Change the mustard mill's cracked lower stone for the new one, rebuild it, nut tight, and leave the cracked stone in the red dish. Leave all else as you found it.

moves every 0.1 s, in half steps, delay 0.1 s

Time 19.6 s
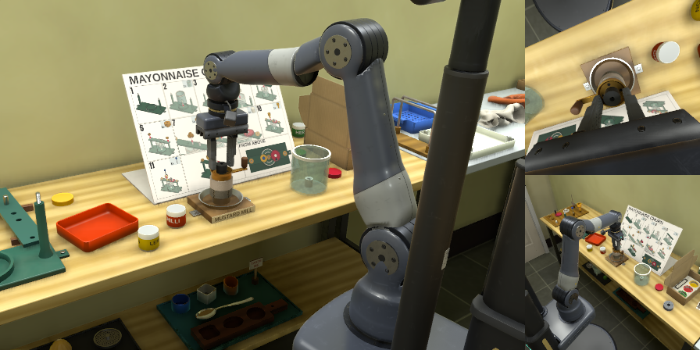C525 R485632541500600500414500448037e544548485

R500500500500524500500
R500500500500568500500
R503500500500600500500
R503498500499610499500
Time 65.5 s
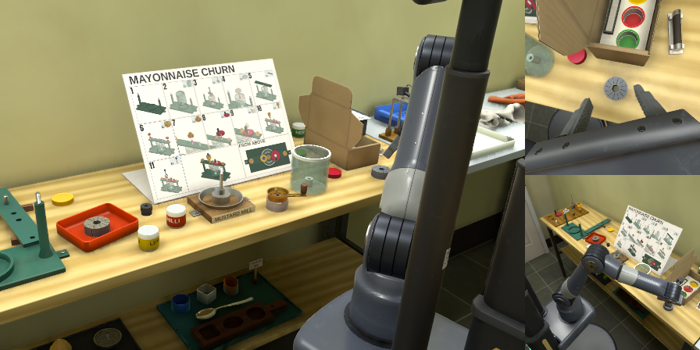C525 R599639595459588523550501586072e592557508

hold
hold
hold
R497500497
R496500496
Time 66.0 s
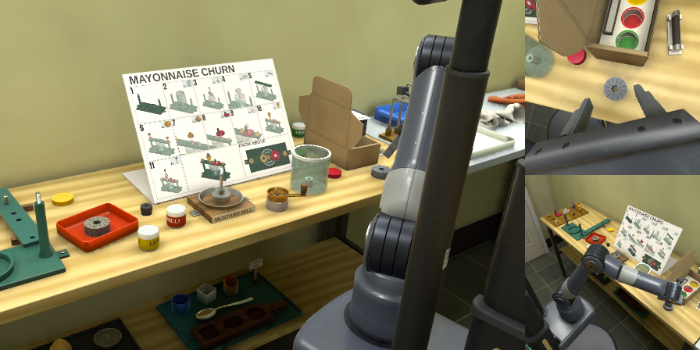C525 R599639595459588523550501586072e592557508

hold
hold
hold
R497512503501498499500
R494526505
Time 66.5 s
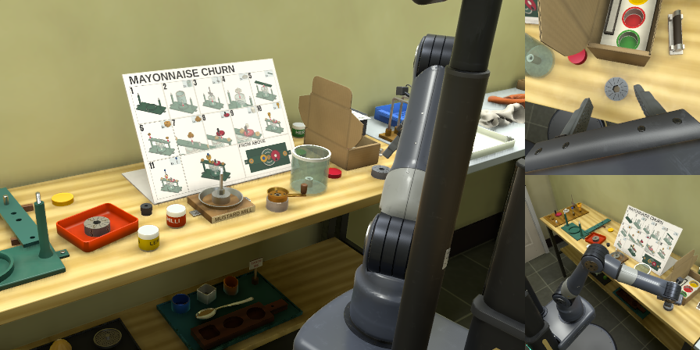C525 R599639594459588524550500586072e591557508

R490542510500496500500
R488550511500496500500
R487548512500496500500
R484540509
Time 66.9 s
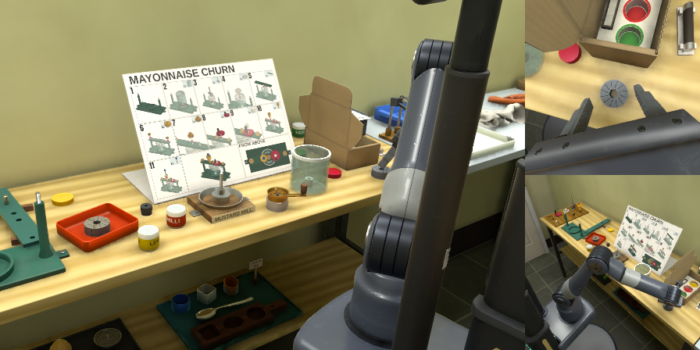C525 R597649597459588522548500588072e592560512

R486530508
R487524504
R493512501
R497504500
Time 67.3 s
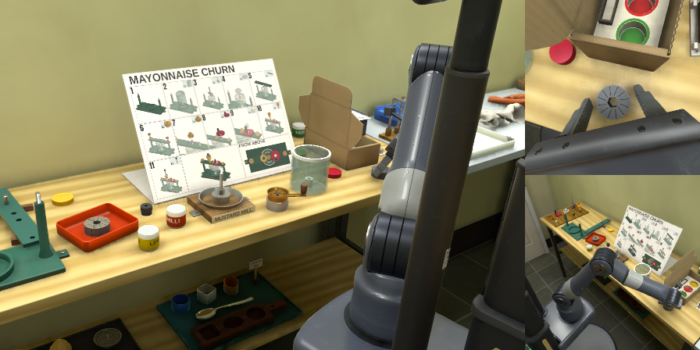C525 R594655598458588522547500588072e592562516

hold
R500498500500500500472
hold
hold
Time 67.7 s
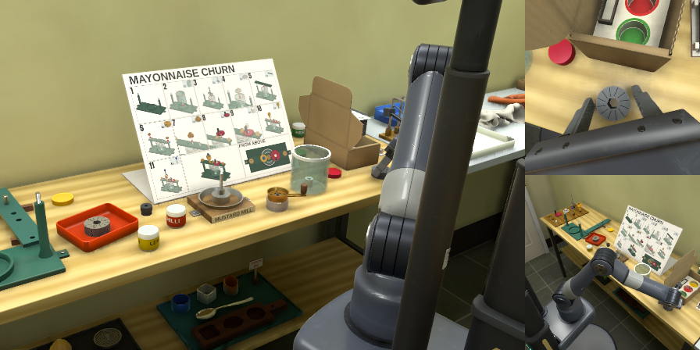C525 R594655599458588522547500588062e592563516

hold
hold
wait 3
R502484496
R507468493
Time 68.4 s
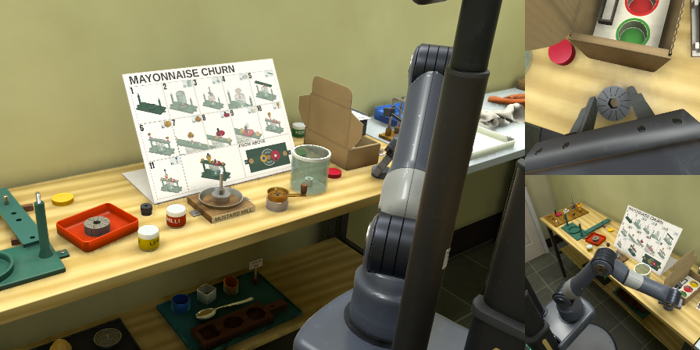C525 R594655599458588522547500588052e592563516

R512450486
R516438477
R516428458
R509424442
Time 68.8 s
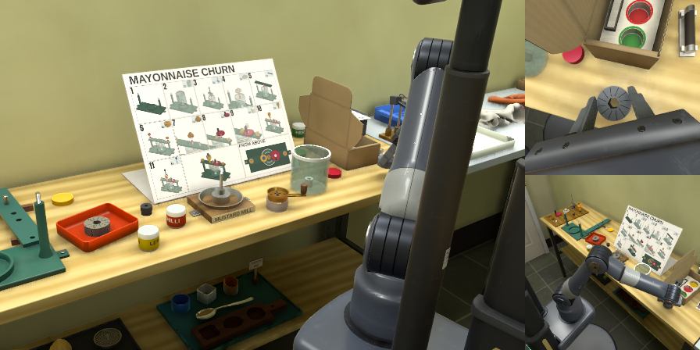C525 R597644595458588522547500588052e591559511

R483432434
R453444432
R433456431
R423462432
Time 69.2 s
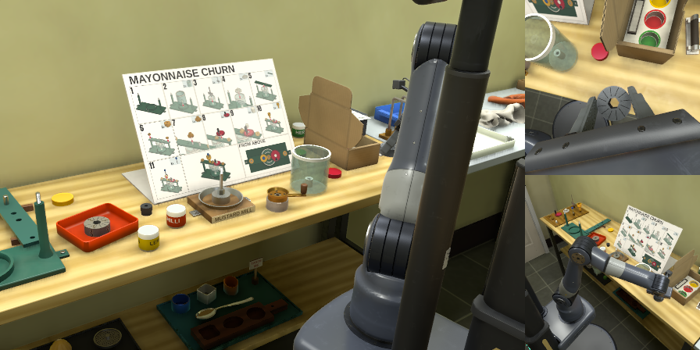C525 R591630581459588523547500588052e586549496

R420468438
R417470440
R413474442500498500500
R410478447500496500500
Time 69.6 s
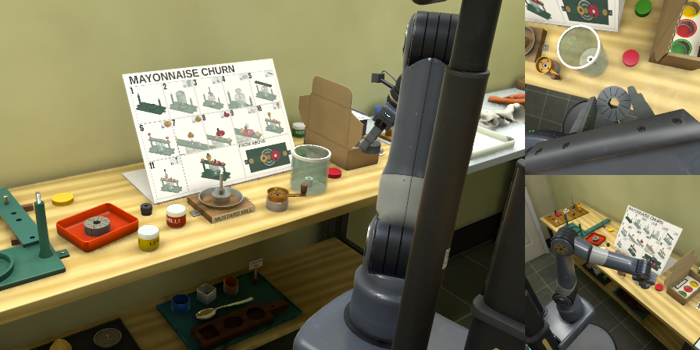C525 R573624567459588522547500588052e577543480

R407484455499494501500
R402488460499494501500
R401494467500494500500
R398498469500492500500
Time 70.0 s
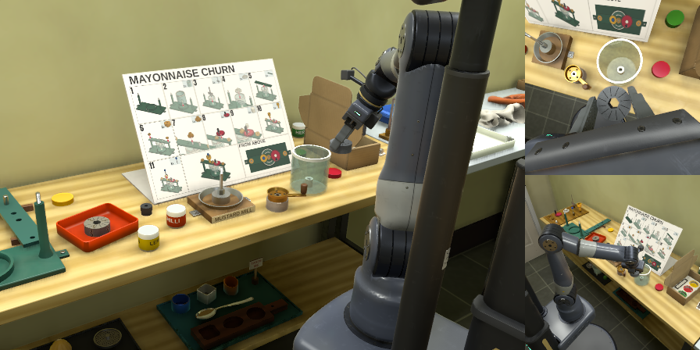C525 R552621558458588521544500590052e572541467

R396502473499492501500
R398502475500492503500
R399502476501492501500
R396504476500492500500
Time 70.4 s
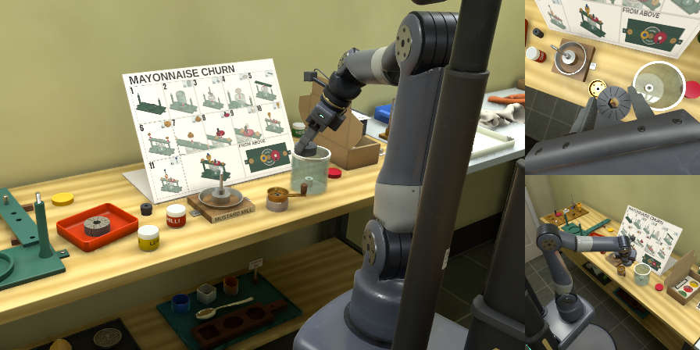C525 R530621552457588518539500592052e570540463

R395504478499492501500
R395504478500492503500
R398506478501492501500
R398508478500494500500
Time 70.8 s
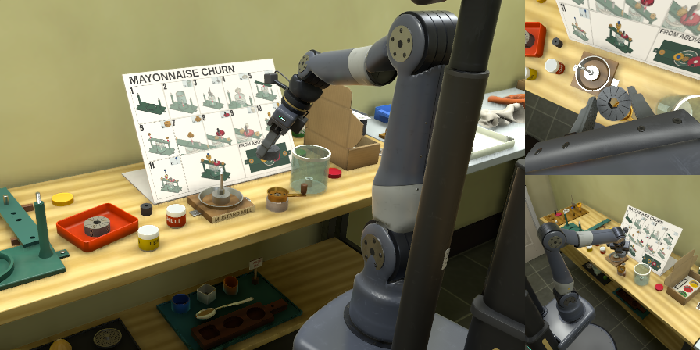C525 R507623546456588516533500594052e568541465

R403508481
R410512482
R434510488
R456506491
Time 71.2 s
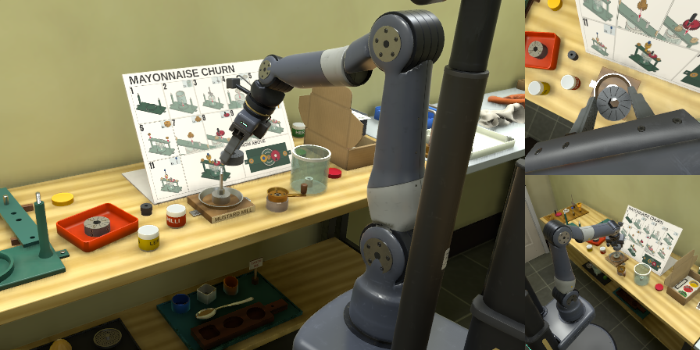C525 R487625542456589515532500595052e562541471

R480500496
hold
hold
hold
hold
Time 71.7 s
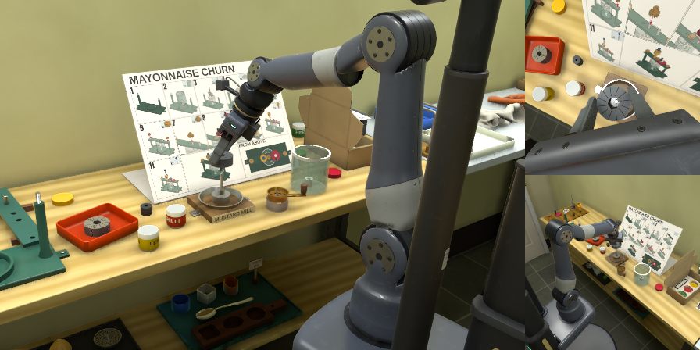C525 R483626541455588515531500595052e560542473

hold
R504500502
hold
hold
hold
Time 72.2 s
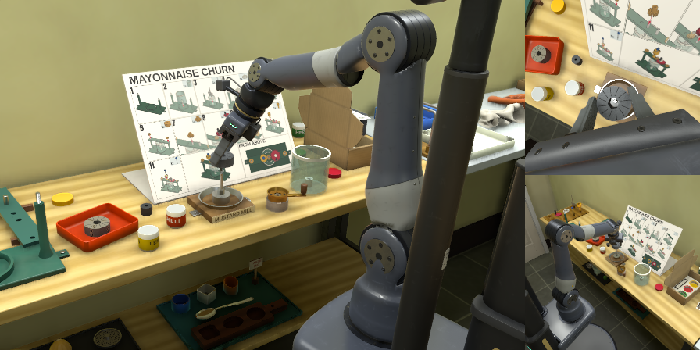C525 R483626541455588515532500595052e560542473

R501510501
R501522501
R501536501
R503544500
R503546500
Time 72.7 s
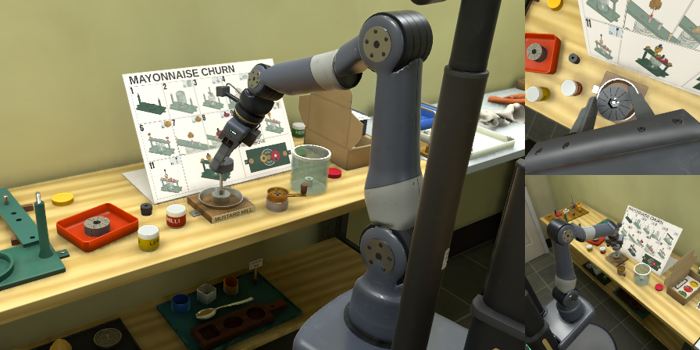C525 R483631542456588515531500595052e558542474

R501544499
R500536500
R500524500
R503516500
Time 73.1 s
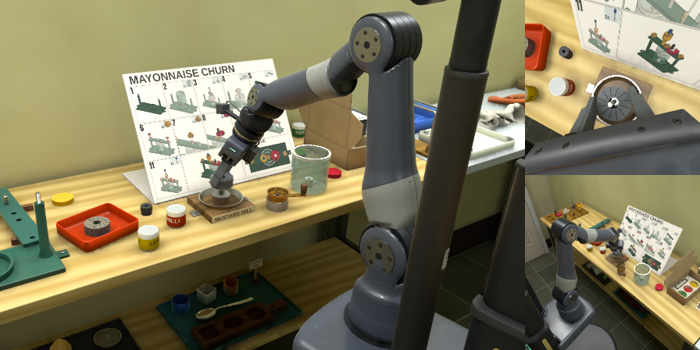C525 R483641542455588515531500595052e555544478

R503514500
hold
hold
R501508499
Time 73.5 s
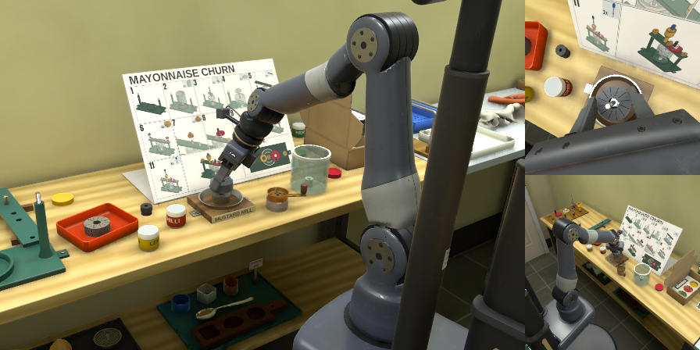C525 R483643542455588515531500595052e555544479

hold
R501506499
R503504500
R503504497
hold
R500502497
R497502497
R497502500
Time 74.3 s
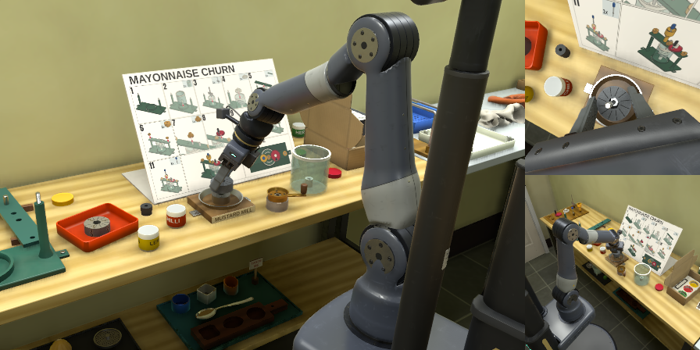C525 R483643542455588515532500595052e555544479

R500502503
R503500503
R503500500
R503500500
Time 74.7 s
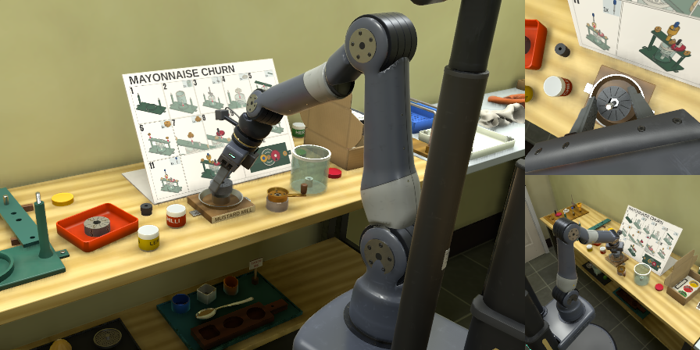C525 R483644541456588514531500595052e554544479

R503502500
R503504500
R501504501
R501502501
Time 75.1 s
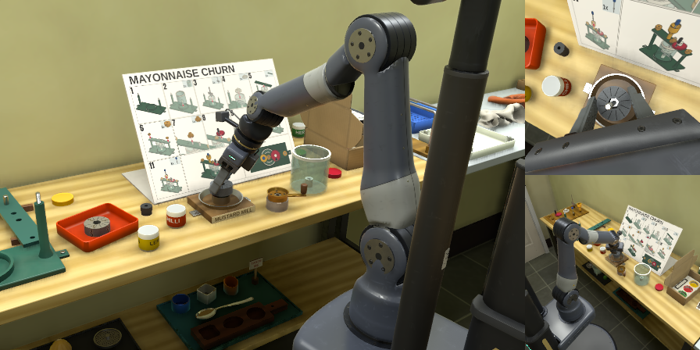C525 R483645541455588515531500595052e554544480

R501502501501500499500
R503502500
R503502500
R503504500
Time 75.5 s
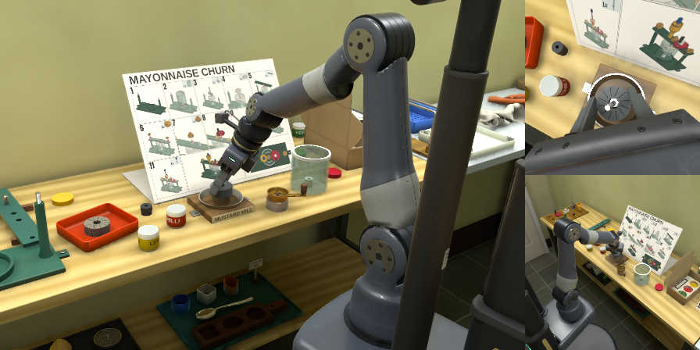C525 R483645541456588515531500595052e554544480

R503504500
R501504501
R500506500
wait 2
R501504499500500500500
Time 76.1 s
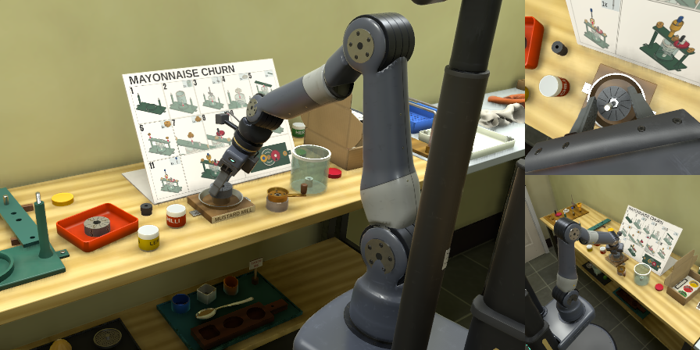C525 R483646541455588515531500595052e553544480

hold
hold
R500498500500500500500
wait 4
R503498500500500500521
hold
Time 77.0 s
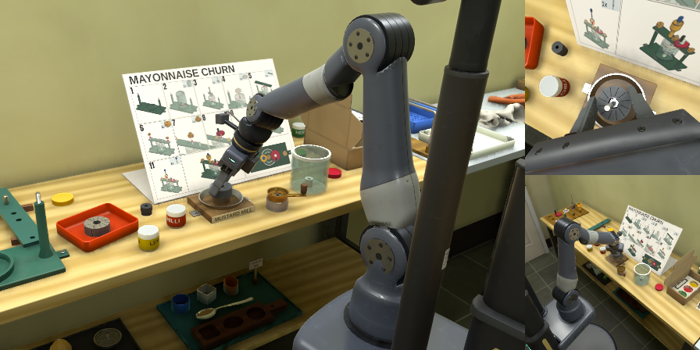C525 R483646541455588515532500595052e553544480

R507488499
R513476496
R520464492
R524456491
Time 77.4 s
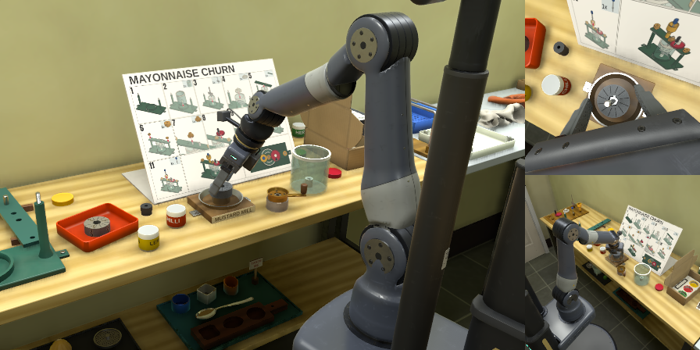C525 R484643541455588515532500595073e555544479

R534458493
R545466496
R566482501499502499500
R585496506
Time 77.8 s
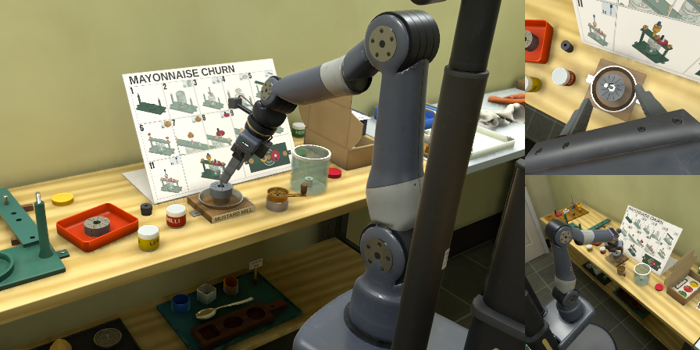C525 R491635540455588515532500595073e562542472

R593502506499504496500
R596502506499504496500
R589502508500504497500
R582504506500504497500
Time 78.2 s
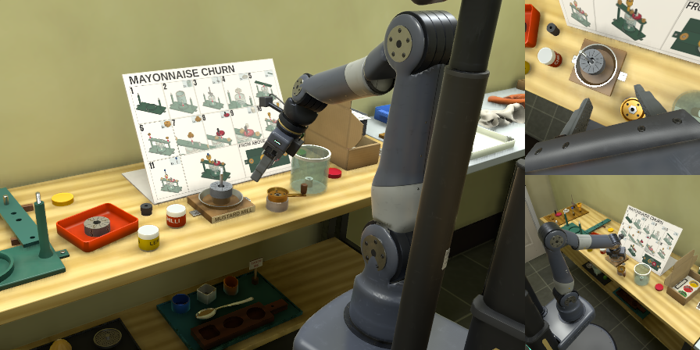C525 R511634541457589515534500594073e568541465

R561504504499502496500
R537502504
R518500502
hold
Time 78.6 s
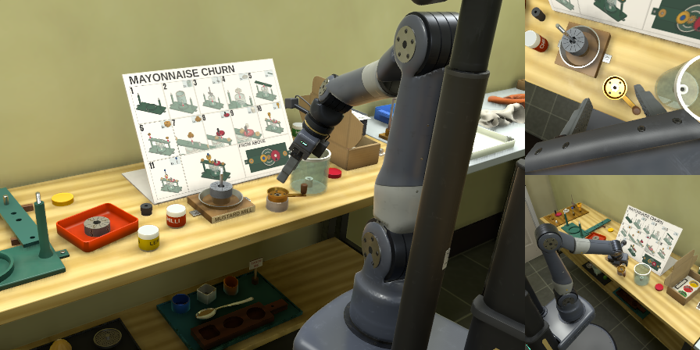C525 R524635542459590515535500594073e570540462

hold
hold
hold
R499512501
R496526501
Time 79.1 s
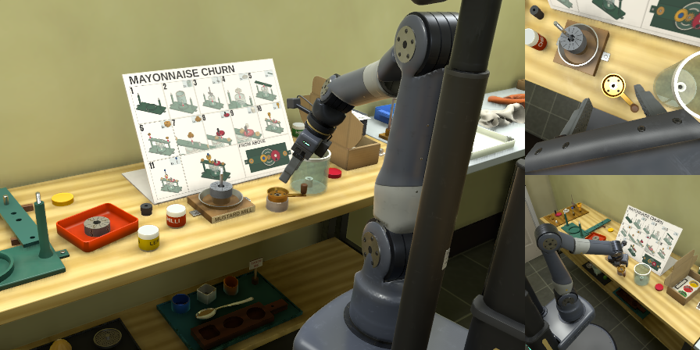C525 R525635542459590515536500593073e570540462

R491540503
R488548505500502500500
R486546508
R484544506
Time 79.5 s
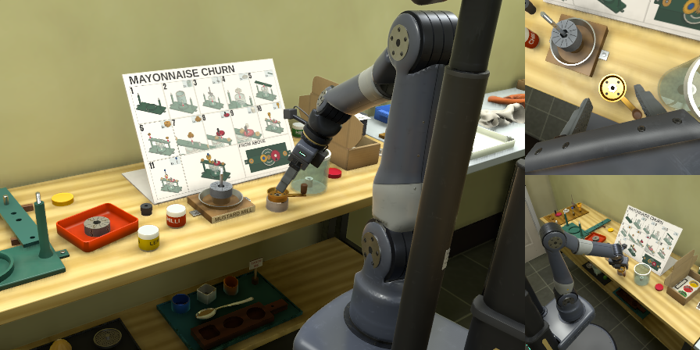C525 R523643543459590516536500593073e568541468

R483540505
R483538505
R484534506
R488526505
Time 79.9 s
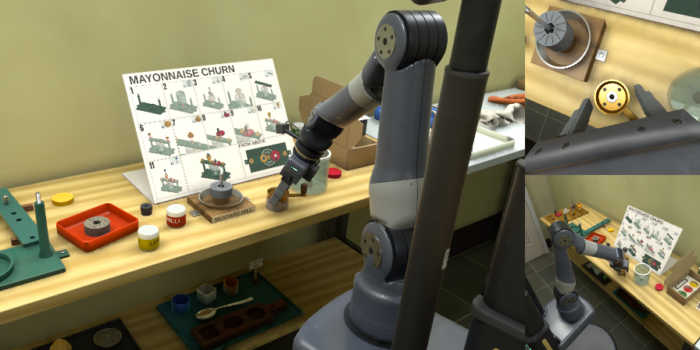C525 R519652544460590516536500593073e565542476

R494512503
R500504500
hold
R501498499500500500470
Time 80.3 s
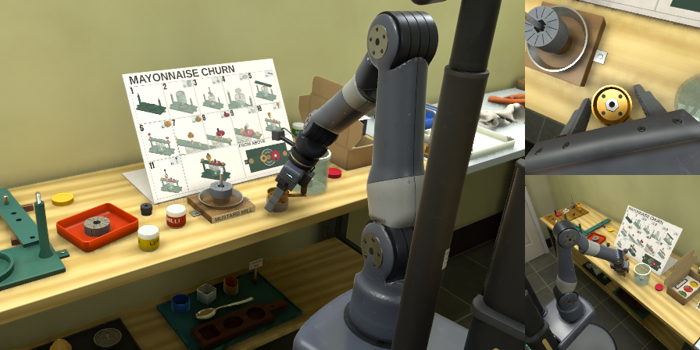C525 R517656545460590516536500593073e563543480

R500498500
hold
hold
hold
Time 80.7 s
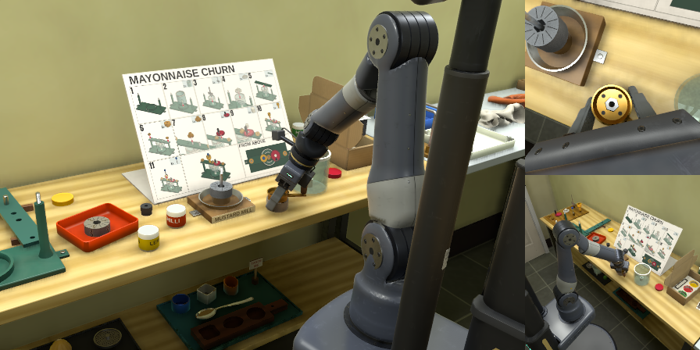C525 R517656545460590516536500593053e563543480

hold
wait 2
R500484500
R497468500500498500500
R480450496500490500500
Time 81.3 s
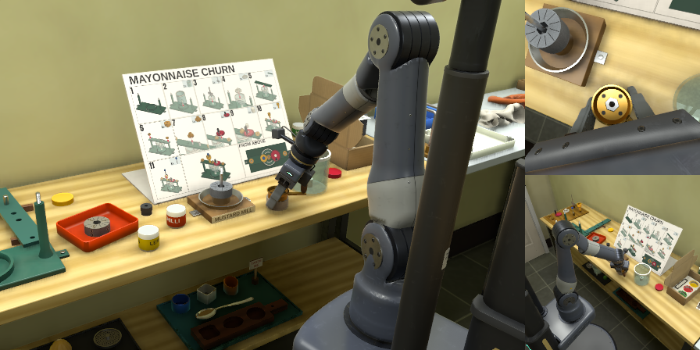C525 R517654545460590515536500593053e563543479

R459436494500482500500
R442426494500478500500
R432422492501474501500
R425422490501470501500
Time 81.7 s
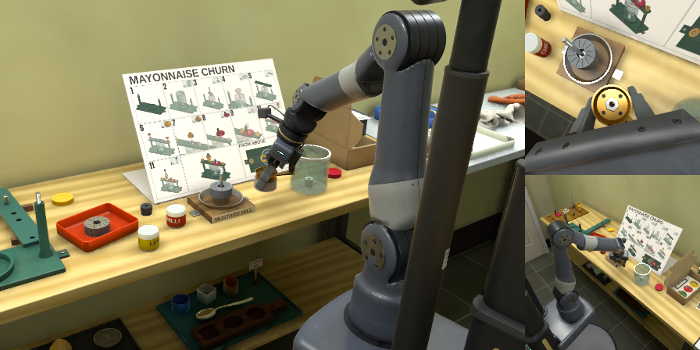C525 R507640544458590510523500597053e564542474

R425428490499470501500
R424442491499470501500
R425460493501472501500
R439482493501480501500
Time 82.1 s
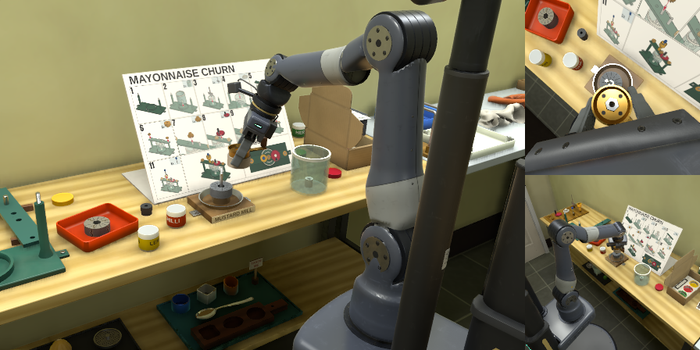C525 R491626542457590500500500600053e561542475

R459500494499488501500
R482504498499494501500
hold
hold
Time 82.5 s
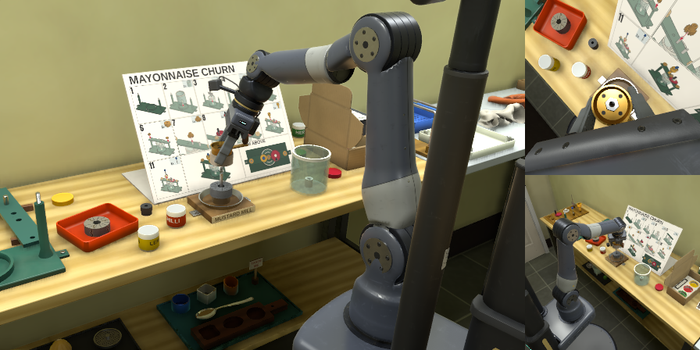C525 R483626541457590496492500600053e556544479

hold
hold
R503504500
R504512499
R503516497
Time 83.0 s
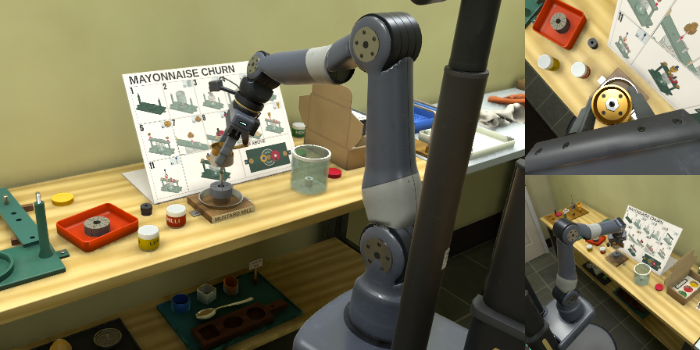C525 R483627541457590496492500600053e556544479

R501514499
R501512499
R503510500
hold
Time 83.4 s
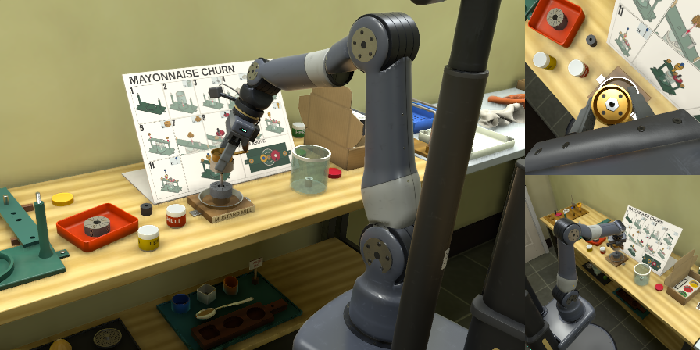C525 R483630540457590496492500600053e556544480

hold
hold
R503506500
R503518500
R501528501
